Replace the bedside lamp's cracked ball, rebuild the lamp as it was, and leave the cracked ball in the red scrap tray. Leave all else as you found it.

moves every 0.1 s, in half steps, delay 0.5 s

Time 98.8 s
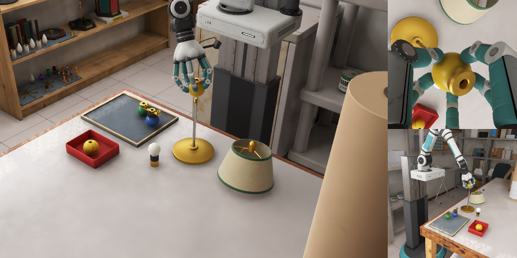C534 R509685582525588459432485428047t500468646i529490645m518525646r482525646l469490645e528552663

R498508502
R498516502
R498518502
R500518504
R500522504
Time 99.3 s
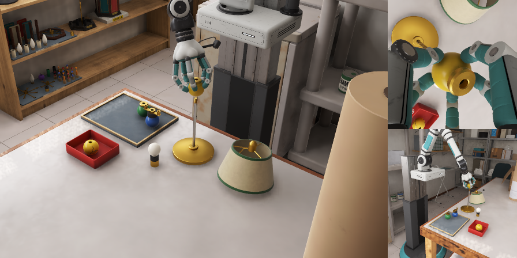C534 R509685582525588459432485428047t500468646i529490645m518525646r482525646l469490645e528552663

R498530504
R498538502
R498542502
R498546502
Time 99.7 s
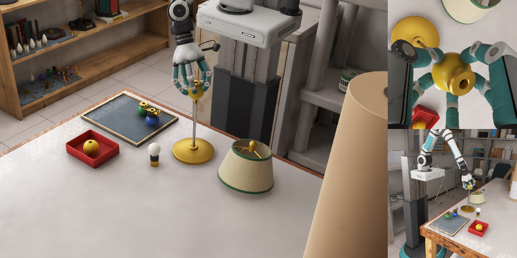C534 R509689582525588459432485428047t500468646i529490645m518525646r482525646l469490645e526553660

R498552504
R498560502
R498568502
R498570502
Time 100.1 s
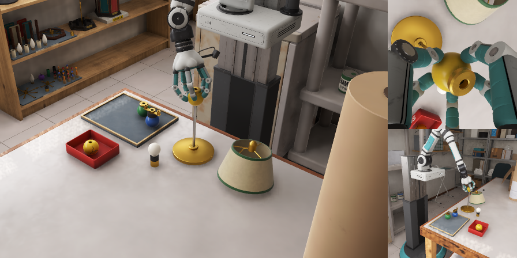C534 R509696582525588459432486428047t500468646i529490645m518525646r481525646l469490645e522557655

R498570502
R498570504
R498570504
R498564502
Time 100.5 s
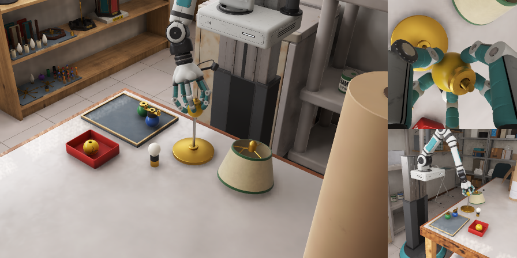C534 R509709582525588459432486428047t500468646i529490645m518525646r481525646l469490645e517565646

R498554502
R498538502
R500526502t500516493i481505492m487484491r512481490l520508490
Rt500505498i493502498m495494497r504493497l507503497
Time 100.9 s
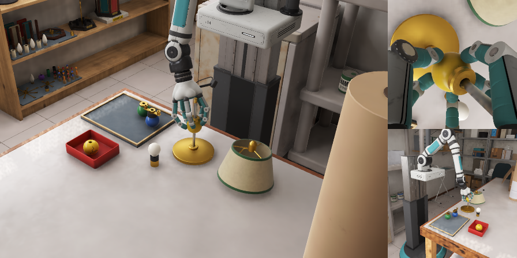C534 R509726582525588459432486428047t500468646i529490645m518525646r482525646l469490645e511576636

R498500502t500499500i500500501m501500500r500500501l500500501
Ri501500500r500501500l499500500
Rm500501500
Rt500500499i500500499r499501500
